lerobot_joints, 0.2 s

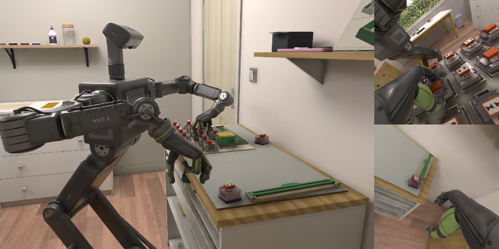R joints 94 89 -86 119 87 -61 11, 422 -357 1001, 0 -1 -100, 94 35 0, 67, tips 14 6 125, 24 88 126, 7 88 125, -10 41 66, -21 39 59. L joints 91 77 -101 102 120 -108 -122, 277 392 915, -12 4 -99, 87 49 -9, 47, tips 15 -16 124, 23 -78 126, 6 -78 126, -10 -43 56, -22 -42 51. Torso joints 396. Base. Camera 637 -1065 1339, -28 93 -24, 96 29 -1
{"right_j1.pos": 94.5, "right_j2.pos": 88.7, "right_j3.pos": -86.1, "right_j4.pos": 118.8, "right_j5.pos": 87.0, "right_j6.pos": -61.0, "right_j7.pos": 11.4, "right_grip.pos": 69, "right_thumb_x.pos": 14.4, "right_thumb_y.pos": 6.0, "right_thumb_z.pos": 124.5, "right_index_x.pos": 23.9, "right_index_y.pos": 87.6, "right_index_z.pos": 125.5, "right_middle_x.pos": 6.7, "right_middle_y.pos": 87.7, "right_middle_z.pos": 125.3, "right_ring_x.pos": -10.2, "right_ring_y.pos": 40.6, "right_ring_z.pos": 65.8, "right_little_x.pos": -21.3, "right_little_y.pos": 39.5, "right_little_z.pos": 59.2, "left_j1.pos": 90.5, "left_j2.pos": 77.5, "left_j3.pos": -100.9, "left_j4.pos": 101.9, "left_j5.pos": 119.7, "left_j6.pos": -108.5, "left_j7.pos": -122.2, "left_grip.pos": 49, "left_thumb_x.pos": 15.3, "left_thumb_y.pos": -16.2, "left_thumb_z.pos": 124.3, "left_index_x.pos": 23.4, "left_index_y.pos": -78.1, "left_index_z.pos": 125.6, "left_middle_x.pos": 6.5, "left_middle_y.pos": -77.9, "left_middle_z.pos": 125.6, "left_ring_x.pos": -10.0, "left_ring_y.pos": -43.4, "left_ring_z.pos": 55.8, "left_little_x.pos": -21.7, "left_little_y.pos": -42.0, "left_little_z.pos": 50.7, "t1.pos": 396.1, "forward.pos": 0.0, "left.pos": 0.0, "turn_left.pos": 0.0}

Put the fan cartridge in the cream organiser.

{"right_j1.pos": 94.5, "right_j2.pos": 88.7, "right_j3.pos": -86.1, "right_j4.pos": 118.8, "right_j5.pos": 87.0, "right_j6.pos": -61.0, "right_j7.pos": 11.4, "right_grip.pos": 70, "right_thumb_x.pos": 14.5, "right_thumb_y.pos": 6.0, "right_thumb_z.pos": 124.6, "right_index_x.pos": 23.9, "right_index_y.pos": 87.4, "right_index_z.pos": 125.5, "right_middle_x.pos": 6.6, "right_middle_y.pos": 87.6, "right_middle_z.pos": 125.3, "right_ring_x.pos": -10.3, "right_ring_y.pos": 40.6, "right_ring_z.pos": 65.2, "right_little_x.pos": -20.9, "right_little_y.pos": 39.5, "right_little_z.pos": 59.4, "left_j1.pos": 90.3, "left_j2.pos": 81.7, "left_j3.pos": -99.9, "left_j4.pos": 106.0, "left_j5.pos": 117.4, "left_j6.pos": -104.4, "left_j7.pos": -124.7, "left_grip.pos": 34, "left_thumb_x.pos": 15.8, "left_thumb_y.pos": -35.8, "left_thumb_z.pos": 120.4, "left_index_x.pos": 22.8, "left_index_y.pos": -67.8, "left_index_z.pos": 124.2, "left_middle_x.pos": 5.8, "left_middle_y.pos": -66.8, "left_middle_z.pos": 122.4, "left_ring_x.pos": -10.1, "left_ring_y.pos": -43.7, "left_ring_z.pos": 55.6, "left_little_x.pos": -21.3, "left_little_y.pos": -42.0, "left_little_z.pos": 50.6, "t1.pos": 396.1, "forward.pos": -0.1, "left.pos": 0.2, "turn_left.pos": 0.0}
